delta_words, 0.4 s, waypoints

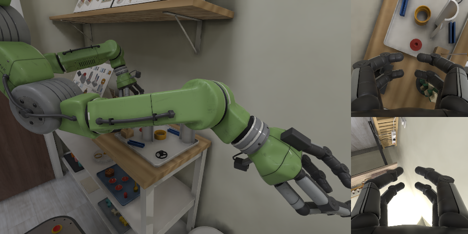R 269 205 202, 85 45 -27, 45 -35 82, 22, tips 18 -19 147, 18 19 147, -18 19 147, -18 -19 147. L -169 284 774, 41 91 -12, -40 6 -92, 22, tips 18 20 131, 18 -18 130, -18 -18 130, -18 18 130. Base. Camera 403, 3 40 92, 100 -7 0

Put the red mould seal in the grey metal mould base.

R right 16 down 1 tipnear 15 ccw 7 tipright 5 open 1t500500500i500501500m500501500r500499500 L right 12 down 14 near 2 tipnear 1 cw 4 tipright 1 open 2t500500500i500498501m500498501r500502501 B500500500
